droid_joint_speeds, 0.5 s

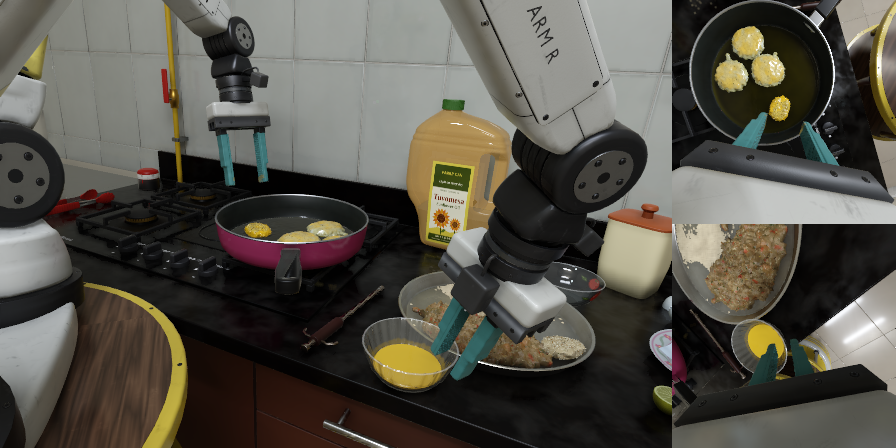R joints 5 33 4 102 9 50 -22, 582 -110 929, -7 31 -95, 22 -92 -32, 24. L joints 44 9 4 113 7 58 -119, 420 389 1024, 7 -25 -97, -97 -25 -1, 58. Camera 306 -454 1229, 32 89 -33, 94 -33 5

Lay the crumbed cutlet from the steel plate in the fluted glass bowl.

[-0.38, -0.01, -0.26, -0.14, -0.13, -0.21, 0.73, 0.58, 0.02, -0.11, -0.02, -0.08, 0.00, 0.20, -0.02, 0.47]
